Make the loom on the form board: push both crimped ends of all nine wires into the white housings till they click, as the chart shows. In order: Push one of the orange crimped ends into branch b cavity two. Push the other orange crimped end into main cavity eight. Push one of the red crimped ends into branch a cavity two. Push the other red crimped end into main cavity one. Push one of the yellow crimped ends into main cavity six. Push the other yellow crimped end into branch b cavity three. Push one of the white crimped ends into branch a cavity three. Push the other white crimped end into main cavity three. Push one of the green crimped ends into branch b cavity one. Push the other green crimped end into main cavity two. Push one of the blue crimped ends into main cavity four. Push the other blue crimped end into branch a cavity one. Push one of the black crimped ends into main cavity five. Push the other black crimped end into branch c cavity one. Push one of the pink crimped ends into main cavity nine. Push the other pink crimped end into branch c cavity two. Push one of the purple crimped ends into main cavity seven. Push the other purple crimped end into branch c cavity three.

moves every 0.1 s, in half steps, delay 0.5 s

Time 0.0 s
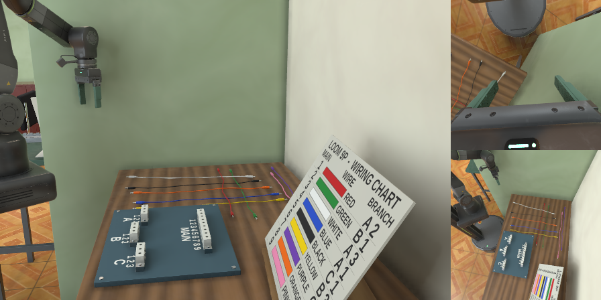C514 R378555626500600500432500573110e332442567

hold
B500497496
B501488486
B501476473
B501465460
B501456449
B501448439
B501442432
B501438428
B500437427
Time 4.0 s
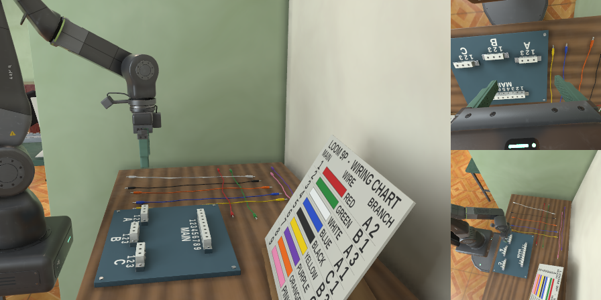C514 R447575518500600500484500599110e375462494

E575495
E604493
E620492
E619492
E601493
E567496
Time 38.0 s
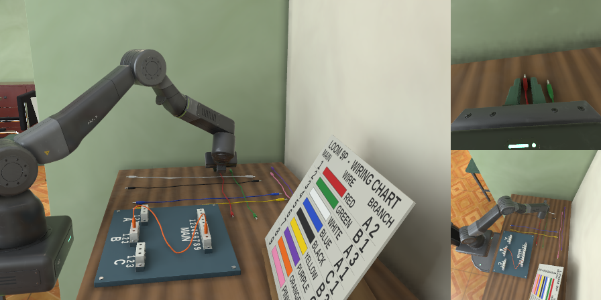C514 R492617636491557582599500510019e442517550

R484448465493500496500
R475432446487498496500
R470436430479498497500
R466438419473498496500
R462440410470496494500
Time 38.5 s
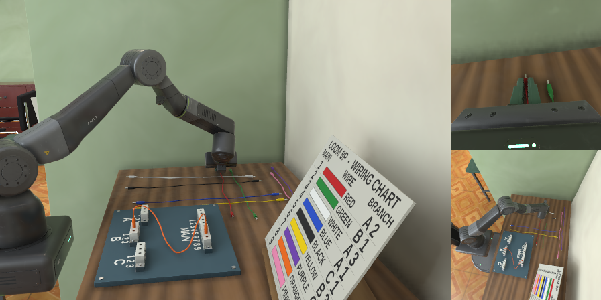C514 R492616635492558581599500510007e441514550

R457442401466496492500
R454446393461498492500
R451462382457500492500
R446480374453500491500
R444490368452500490500
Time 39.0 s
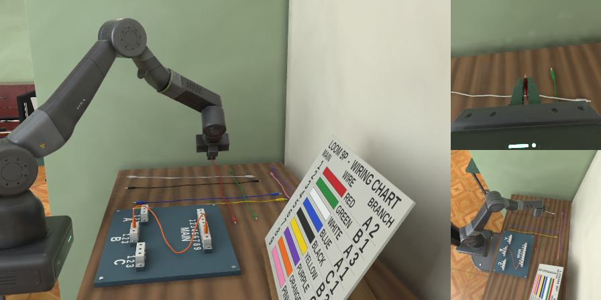C514 R483599616493573568599498512007e427493539

R444492368450500489500
R444494368449498486500
R444494368450496484500
R445494366451496483500
R445494366452494481500
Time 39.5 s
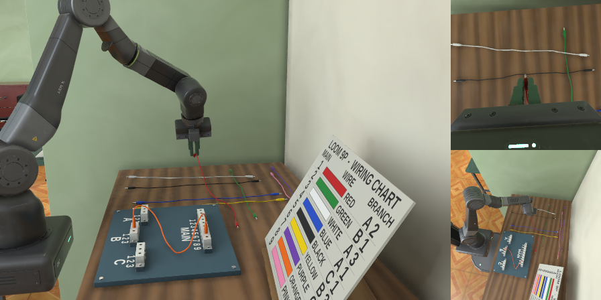C514 R470590583500594535599495515007e408476526

R446494369454490480500
R447496372454488480500
R451510385454486484500
R460524405458486491500
R477544442464490500500
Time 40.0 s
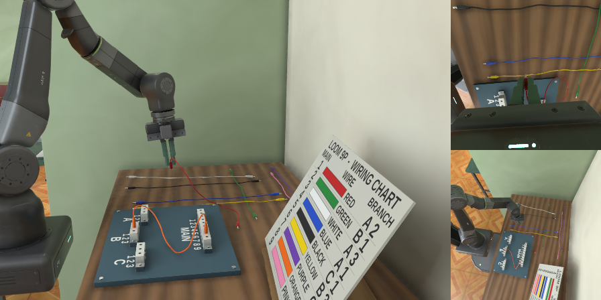C514 R455588548515598491597488522007e391467515

R491558478471494508500
R498556495480496510500
R499544497487498509500
R498524499493500505500
hold
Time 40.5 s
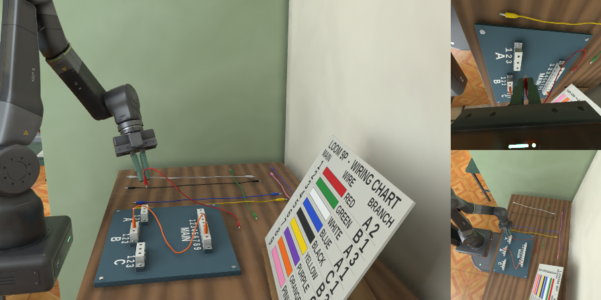C514 R444593521528586457592489539007e388467516

hold
hold
hold
hold
R499502497
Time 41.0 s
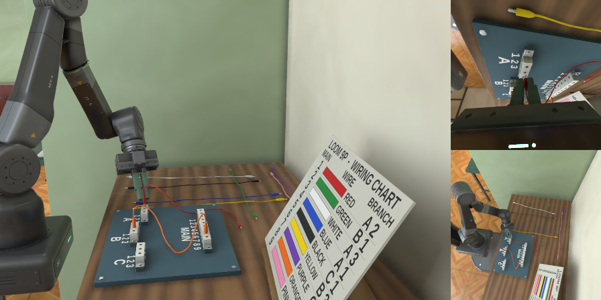C514 R443603520523582447591500541007e397473529

R498506499
R498510499
R498512499
R499510497
hold
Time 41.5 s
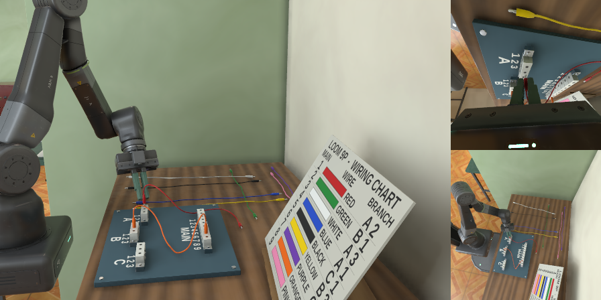C514 R443603520524582448591500541007e397473529

hold
R501508498
R501514498
R501518498
R501520498
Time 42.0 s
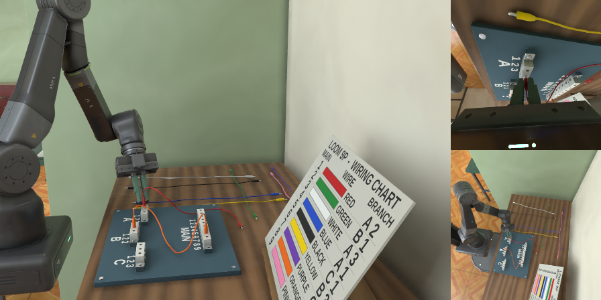C514 R443605520524582447591500541007e399474531

R499516497
R498510499502500501512
R501506498504500502500
R501500498
hold
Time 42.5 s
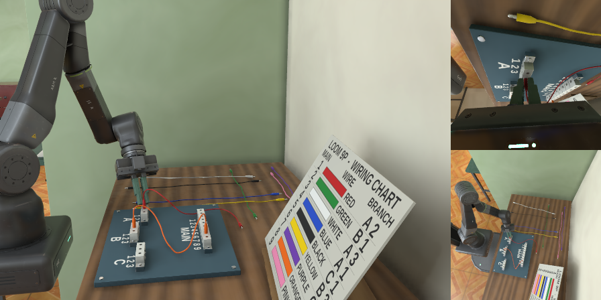C514 R443607520524581447591500541007e400475533

hold
hold
R498498499
hold
hold
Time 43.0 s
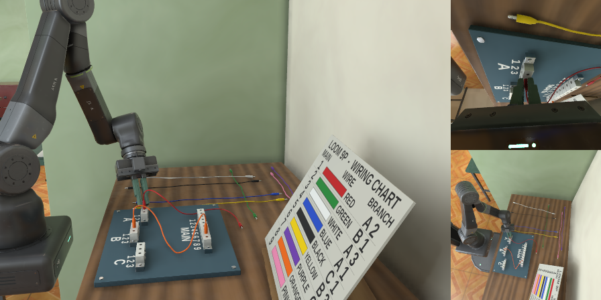C514 R443607520524582447591500541019e400475532

hold
hold
hold
R501502498
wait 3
R497474512502484501500
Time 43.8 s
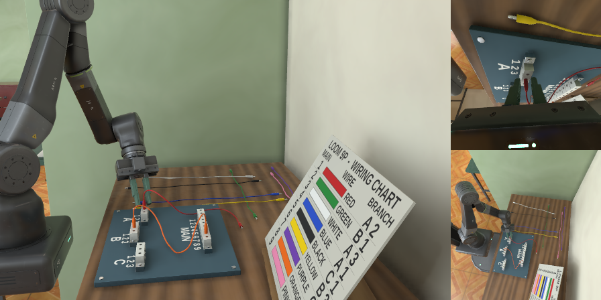C514 R443607520524582448591500541019e400475532

R495450524504470502500
R500440522502460505500
R515444514495454511500
R528454507488452516500
R536466500484454519500
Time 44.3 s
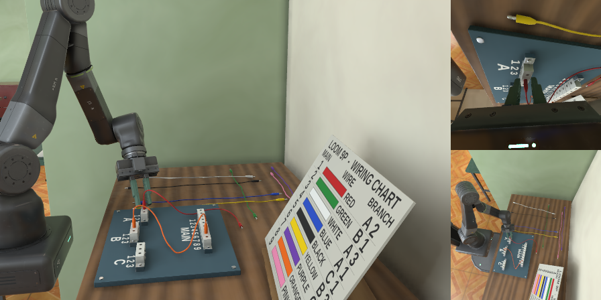C514 R443606522526582449589500545019e398474530

R543478494478452523500
R549486491472452526500
R553494488470452530500
R553498488469452532500
R554502486469454532500
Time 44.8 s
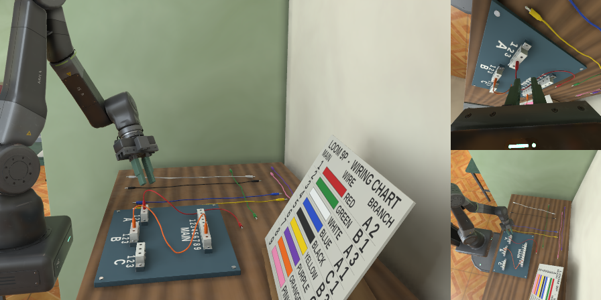C514 R448592525535583457563513577019e389467518

R554504486471454532500
R552504485472454535500
R552502485472454535500
R552502485472454535500
R552502485474454536500
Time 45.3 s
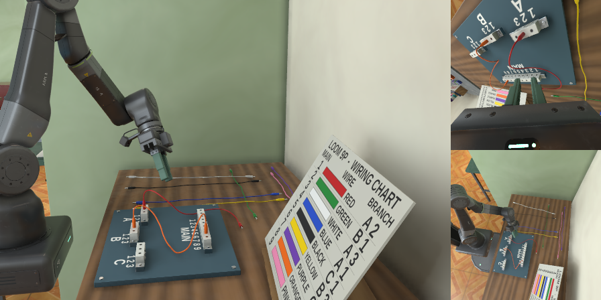C514 R462591522532580450515548587019e398471521

R552502485474456539500
R552502485474456539500
R552504485474456539500
R552504485476456540500
R551504487478456540500
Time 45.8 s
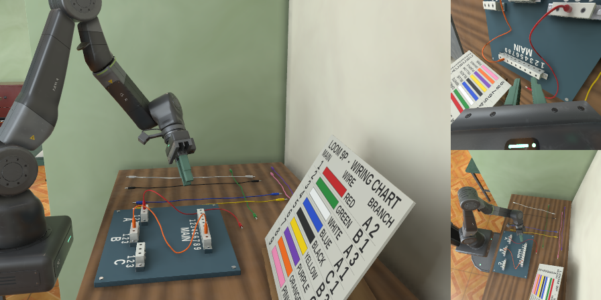C514 R477592519529577443460564566019e410476525

R549508486478456540500
R549518486477458542500
R548528488476460544500
R547548490479462543500
R542562492480466541500
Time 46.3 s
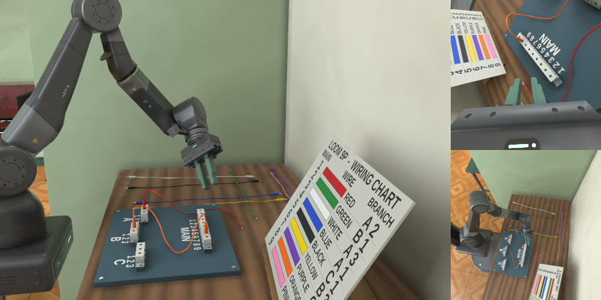C514 R492593515525573437418550526019e421483527

R532560493483474534500
R522548495488482525500
R511526496494490513500
R501508498498496504500
hold
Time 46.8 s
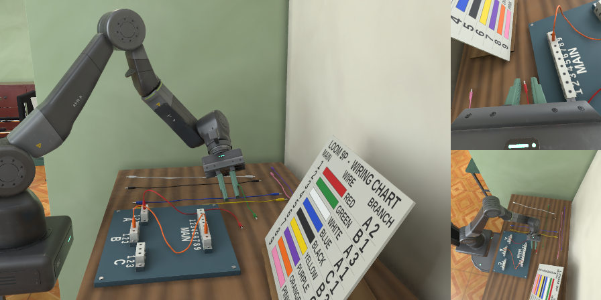C514 R505604512520569430402513485019e437496531

hold
hold
hold
hold
hold
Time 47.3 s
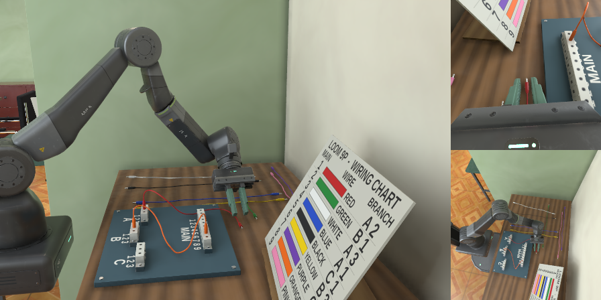C514 R508611512517567428403499476019e442503533

R498496499
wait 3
R499512497
R500524496
R500528496
R500524496
R499518497
R498512499
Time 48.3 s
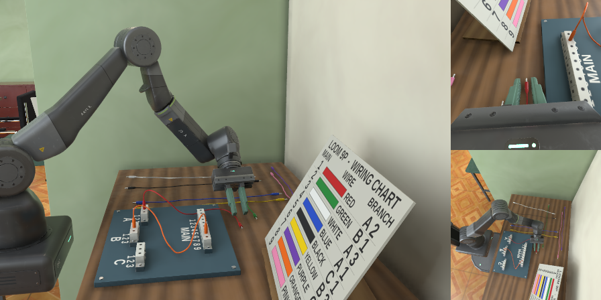C514 R508611512518567428403500476019e442503534

R498504499
hold
R499500497503500499481
hold
R498500499500500500500
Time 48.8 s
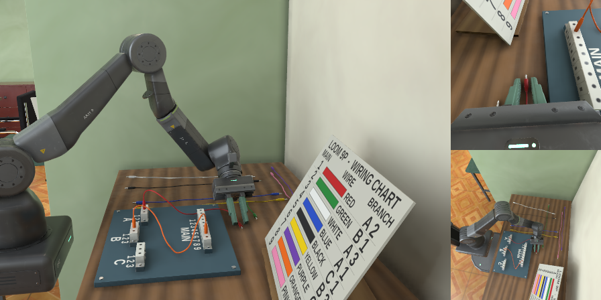C514 R509618511517567428403500476019e445507535

hold
hold
hold
hold
hold
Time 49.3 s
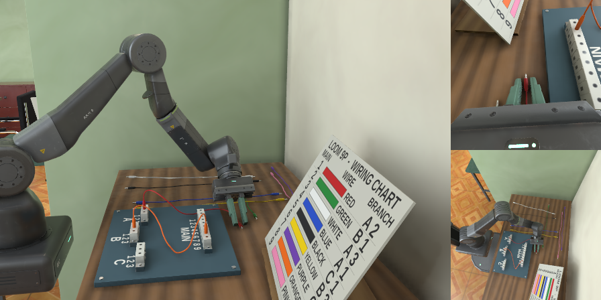C514 R508618511518567428403500476007e445507534

R495472497504500500500
R489442499512502499500
R484420501521506502500
R482410500529506505500
R479404501535506506500
R475400501541506507500
R471398504549502508500
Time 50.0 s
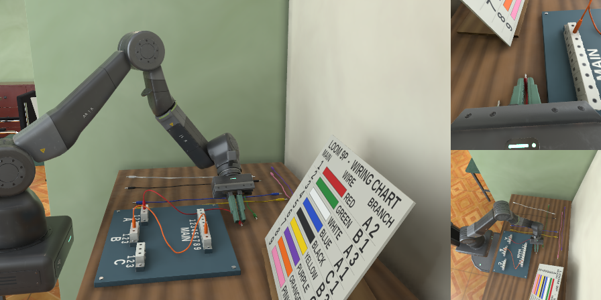C514 R508612511518570431403501477006e442501532

R470402503556498509500
R470418503556496507500
R469434505555494507500
R469444505554492504500
R467448504554490499500
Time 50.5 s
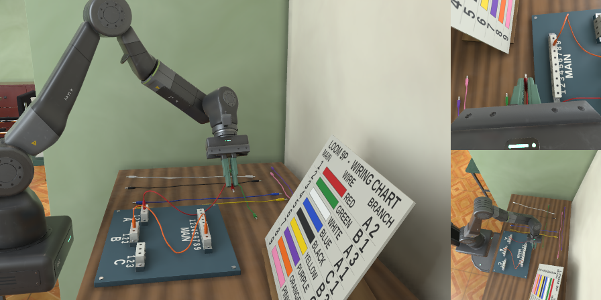C514 R502586512510591459402503482006e423480517

R462452504556488494500
R460454505557488492500
R462462504554492491500
R467478504547494490500
R471518506542498496500
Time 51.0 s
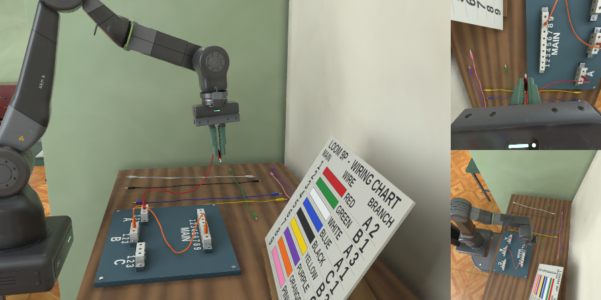C514 R493568514508599511403510478007e405469501

R475558506537500507500
R486594502524502519500
R496614500512502526500
R498614499505502527500
R498602499504502524500
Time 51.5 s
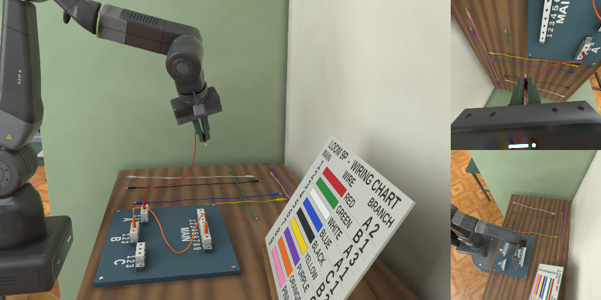C514 R484562515514582555406529481007e396465492

R498584499502500519500
R498568499499500515500
R496552500499500511500
R497540501500500509500
R498522499
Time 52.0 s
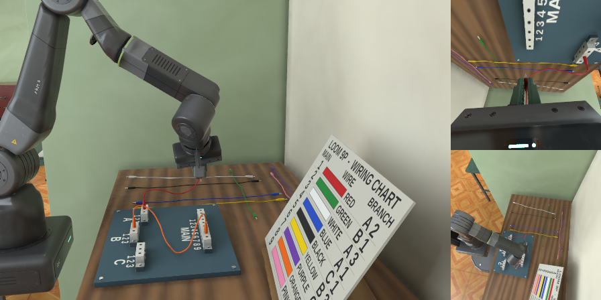C514 R482590515498575566402510486007e422476489

hold
hold
hold
hold
hold
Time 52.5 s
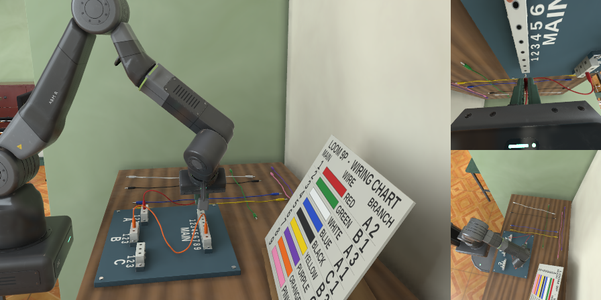C514 R482604515490574566401500485007e434484489

R499500502
hold
hold
hold
R497500501
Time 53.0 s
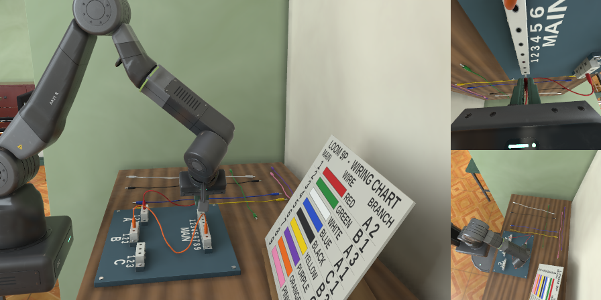C514 R482603515490574566401500485007e434484489

hold
R496502503
R496504503
R497508501
R498510499
R498508499
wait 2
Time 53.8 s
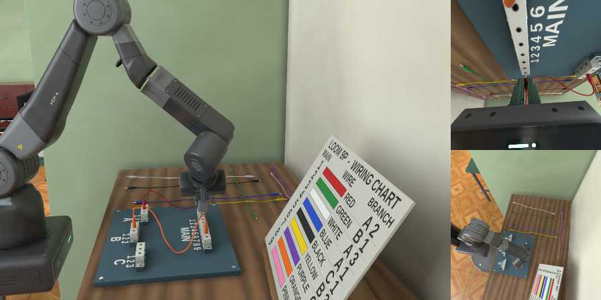C514 R482604516490574566401500485007e435484489

hold
R497506501
R497514501
R497518501
R497520501
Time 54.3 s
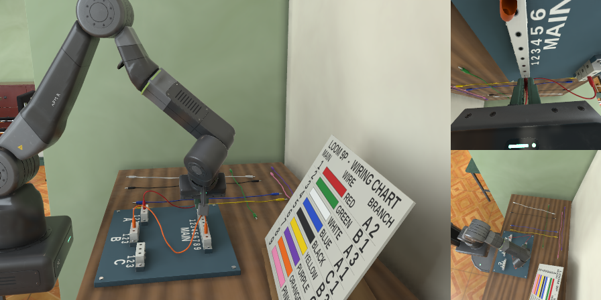C514 R482606516490574567401500485007e436485489

R497514501
R497512501497500501512
R497508501
R497502501
hold
R499500502
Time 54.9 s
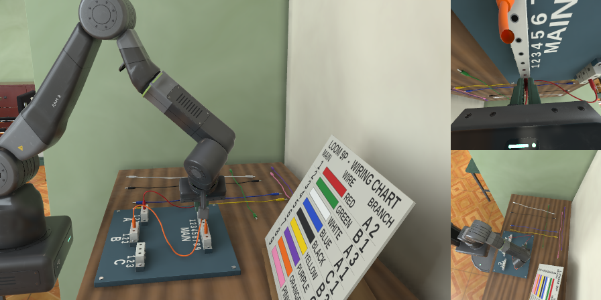C514 R482607516490573567401500485007e437486489

hold
hold
hold
hold
R499474484497508501500
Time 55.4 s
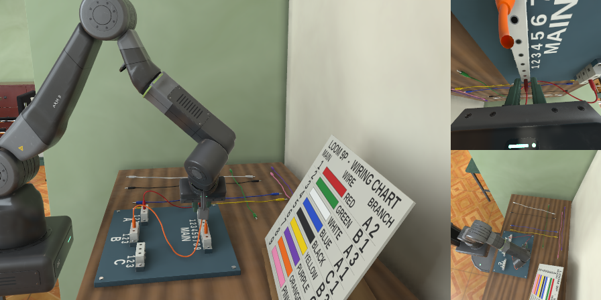C514 R482608516490574567401500485019e437486489

R497450470496518505500
R486436473496524513500
R478436487495526524500
R469448505489528537500
R456464521485530548500
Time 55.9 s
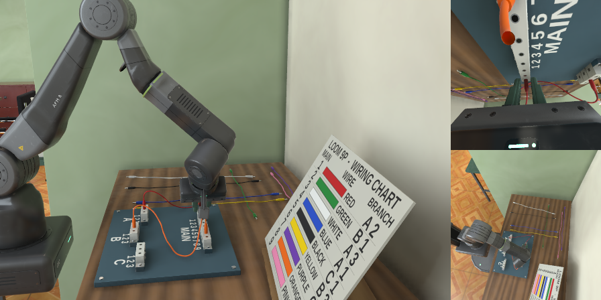C514 R482606514491575566401499488019e435485488

R451480532483528554500
R448492537480526555500
R448500539475526555500
R447504541471524555500
R447504541467522553500
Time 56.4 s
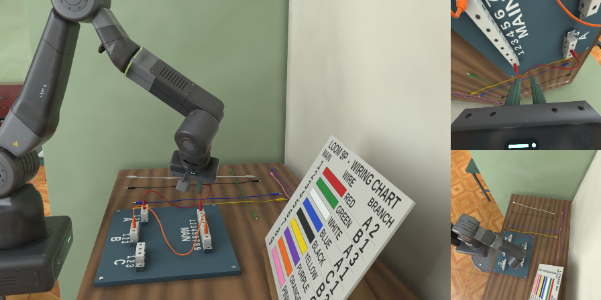C514 R475591513487577562405472515019e422476490

R448504539462522550500
R448504539458520546500
R447504541453518542500
R448506539448518537500
R448508539446516534500
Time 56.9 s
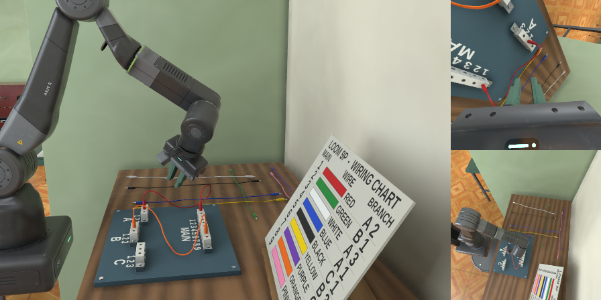C514 R461591523460578548437438547019e422476499

R449516535443514530500
R453528533442512527500
R456550530442508527500
R461566525446506525500
R470564516457504519500
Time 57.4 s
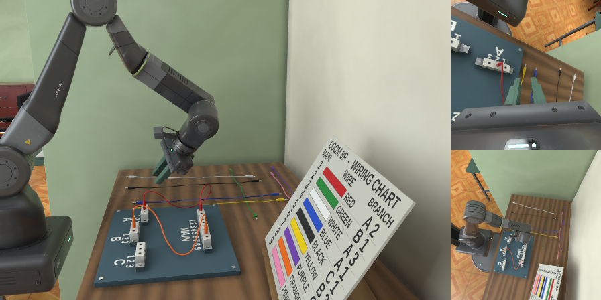C514 R447593534436574522471451582019e424479513

R480550510469502514500
R489526504
R496508500497500501500
R497500496500500500500
hold
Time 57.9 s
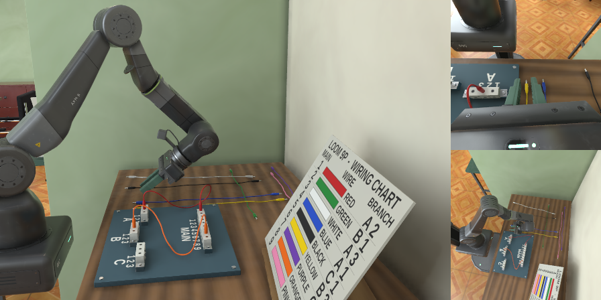C514 R437607542421560491484494599019e433494532

hold
R499510497
R499522497501500498500
R499526497
R497524496
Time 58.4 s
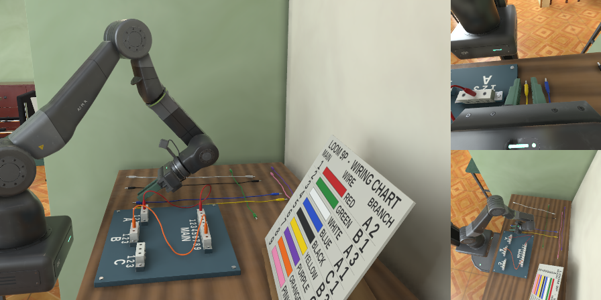C514 R435611543419557487485500599019e436498536

R497518496
R499510497
R499504497
hold
hold
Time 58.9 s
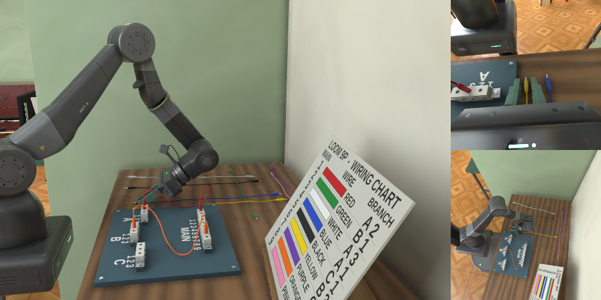C514 R435616542419557487485500599019e438501538

R498500499500500500481
hold
hold
R499500497
hold
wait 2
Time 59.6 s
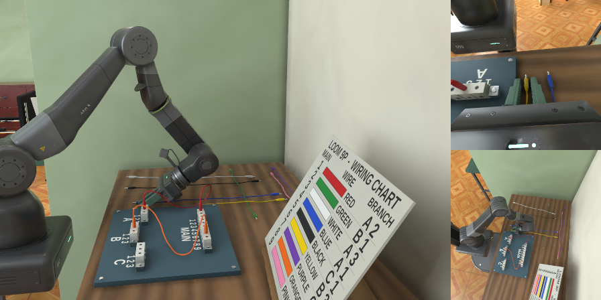C514 R435617542419557487485500599018e439502538

hold
R504472491510500494500
R512444484521500488500
R518424477533500483500
R525416472541496480500
R529408468546492474500
R530408466549490468500
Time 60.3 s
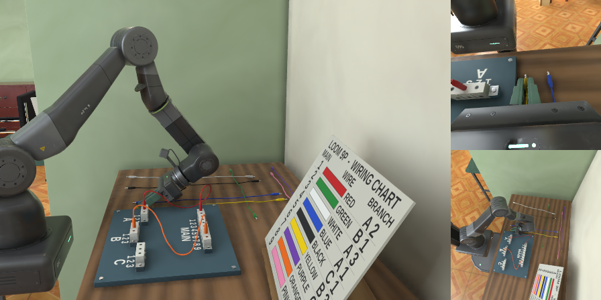C514 R436615542420559489485498599007e438500536

R531408464547486463500
R534412461546484460500
R541432458544480459500
R546456451544476459500
R554484444542472460500
